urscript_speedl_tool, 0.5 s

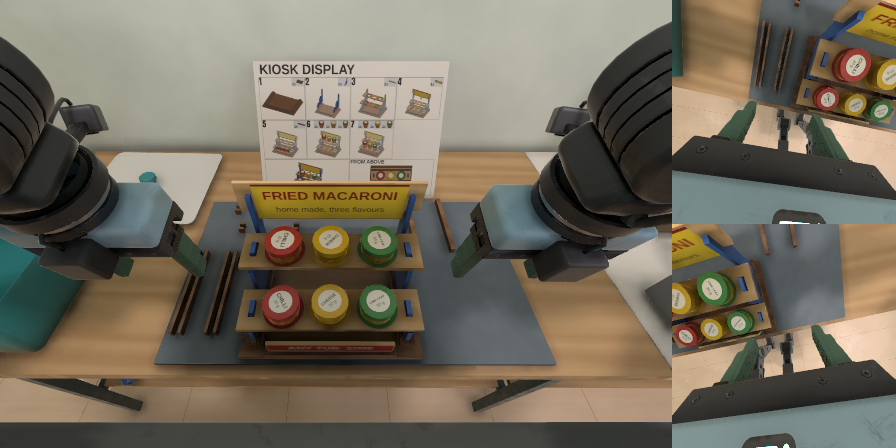R 181 281 174, 0 98 18, 100 0 -1, 74. L -198 280 175, 0 98 18, 100 0 0, 74. Base. Head 0 50. Camera 519, 0 77 64, 100 0 0

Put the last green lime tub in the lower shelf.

halt
